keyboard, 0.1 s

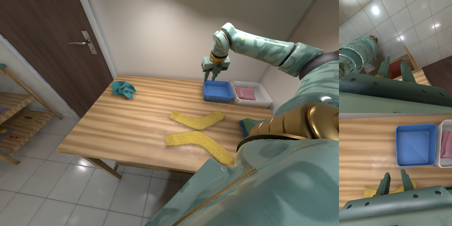R 213 332 535, 5 96 28, 100 -6 4, 30. L -485 319 -36, 0 100 2, -65 -1 76, 30. Base. Head -40 49. Camera 509, 0 75 66, 100 0 0

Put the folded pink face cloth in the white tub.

R> d25 f3 w10 e3
